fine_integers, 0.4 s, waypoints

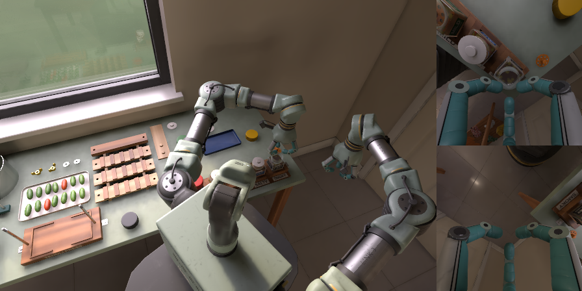R 584 -20 140, 0 0 -100, 16 99 0, 25, tips 0 -21 132, 18 10 132, -18 10 132. L 504 191 123, 0 0 -100, 59 81 0, 25, tips 0 21 132, 18 -10 131, -17 -10 132. Base. Camera -115 -144 929, 42 49 -76, 76 -65 1
58371,-2042,13962,-2548,-31302,-30,2508,0,-2080,13209,1750,1000,13208,-1783,1042,13233,50374,19089,12300,-9785,-29839,-15,2511,0,2138,13158,1788,-999,13149,-1721,-980,13171,0,0,0

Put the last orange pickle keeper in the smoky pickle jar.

58343,-2023,13971,-2548,-31302,-33,2507,0,-2029,13214,1755,1013,13201,-1760,992,13225,50349,19106,12299,-9776,-29842,-16,2427,0,2023,13227,1794,-1063,13310,-1730,-1043,13288,1283,-887,951
